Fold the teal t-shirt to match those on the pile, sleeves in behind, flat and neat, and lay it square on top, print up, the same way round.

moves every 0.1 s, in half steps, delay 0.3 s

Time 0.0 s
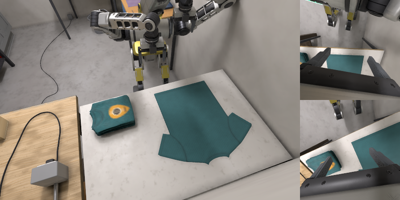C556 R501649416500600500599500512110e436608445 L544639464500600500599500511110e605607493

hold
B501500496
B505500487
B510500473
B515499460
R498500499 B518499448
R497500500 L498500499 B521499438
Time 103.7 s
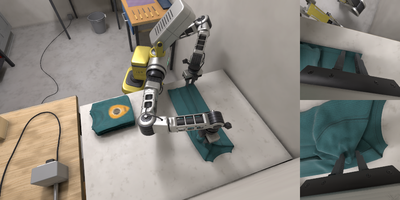C556 R566707329501600500532500405032e495665331 L561709424500600500596500529028e582643492

R509458514 L495458493
R514452517 L498452490e484480494
R517448523 L501450487e482480493
R516450527 L501450487e484484491
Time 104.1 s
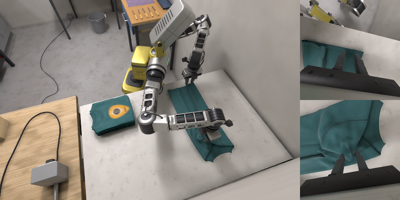C556 R567701330501600500532500405032e496659333 L560703423500600500596500529028e580641491

R518458529 L498458487e487488491
R516466524 L499466489
R511480515 L500482494
L500494497
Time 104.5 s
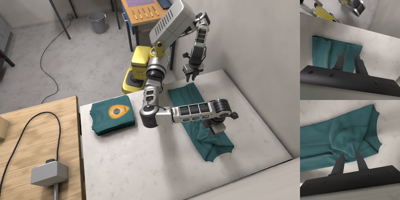C556 R570690336501600500532499405032e500650337 L560693420500600500596500529028e576638490

hold
hold
B500500499
B500500495
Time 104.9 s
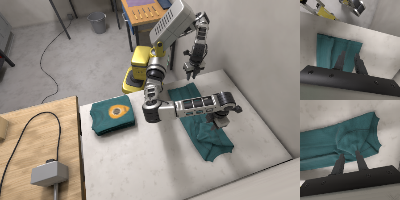C556 R572687338501600500532500405032e501647338 L559689419500600500596500529028e576637489

B500500486
B500500475
R498500499 B500500465
B500500456
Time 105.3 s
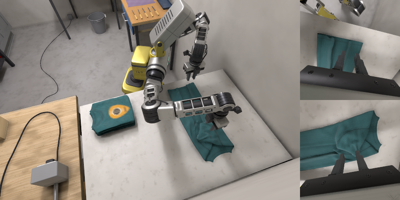C556 R570687337501600500530500405032e499647338 L559689418500600500596500527028e576637488

R498500499 L498500499500502500500 B500500448
R498500499 B500500440
B500500433
R497500500 B500500427
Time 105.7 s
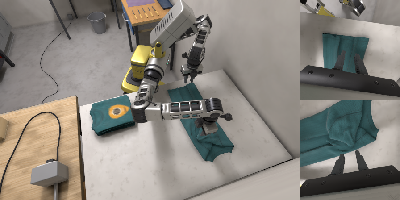C556 R554687329501600500518500402032e483648339 L553689411500600500599500515028e579637478

B500500423
B500500421
B500500419
B500500418
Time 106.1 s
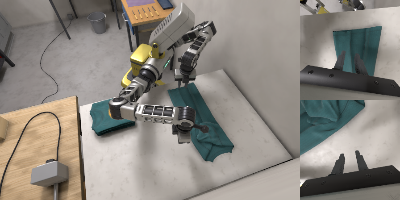C556 R524687320501600500497500400032e457648345 L541689400500600500600500493028e581637460

B500500419
B500500422
B500500426
B500500431
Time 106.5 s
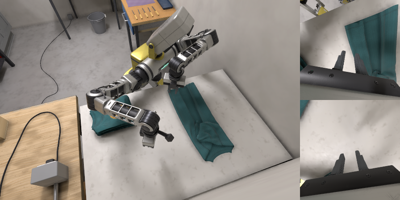C556 R490687319501600499473500404032e431648358 L525689392500600500595500469028e578637441

B500500437
B500500444
R501500498 B500500452
B500500461
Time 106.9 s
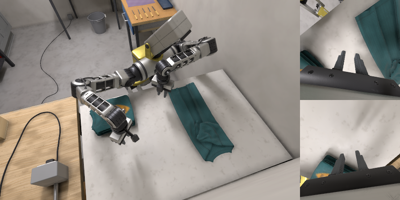C556 R460687324501600499453500412032e411648375 L511689388500600500587500450028e573637425

B500500471
R503500500 B500500481
L503500500 B500500491
hold
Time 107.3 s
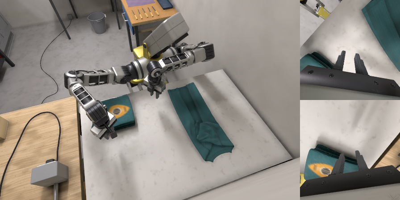C556 R444687329501600499443500418032e402648386 L502689387500600500580500440028e568637416

hold
hold
hold
B498500500
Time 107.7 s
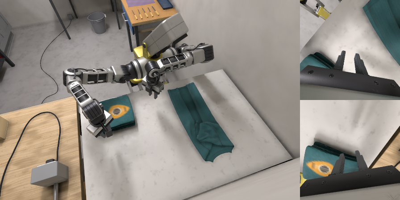C556 R442687330500600499442500419032e401648387 L501689387500600500579500439028e567637415

B490500500
B478500500
B464500500
B452500500
B444500500
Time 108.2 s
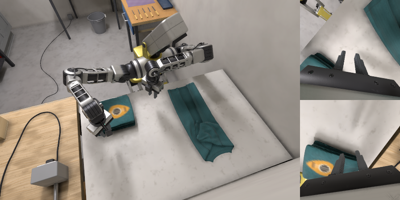C556 R441687334500600500442500419032e399648391 L499689391500600500579500439028e566637419

B439500500
B436500500
B437500501
B441500501
